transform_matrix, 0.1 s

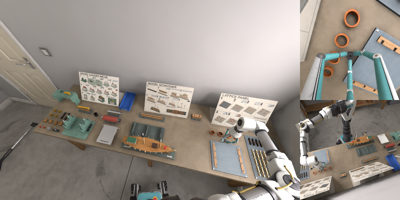R 449 -661 11, 0 0 -100, -95 32 0, 22, tips 0 -17 198, 15 9 199, -15 8 198. Camera 109 -17 1030, 62 -3 -78, -6 -100 -1
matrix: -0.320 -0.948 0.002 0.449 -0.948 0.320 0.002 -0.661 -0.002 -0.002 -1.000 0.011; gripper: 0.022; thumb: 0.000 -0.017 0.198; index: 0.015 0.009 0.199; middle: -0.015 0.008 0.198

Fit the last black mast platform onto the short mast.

matrix: -0.320 -0.948 0.003 0.449 -0.948 0.320 0.003 -0.661 -0.004 -0.002 -1.000 0.026; gripper: 0.007; thumb: 0.000 -0.008 0.196; index: 0.003 0.002 0.194; middle: -0.003 0.002 0.194
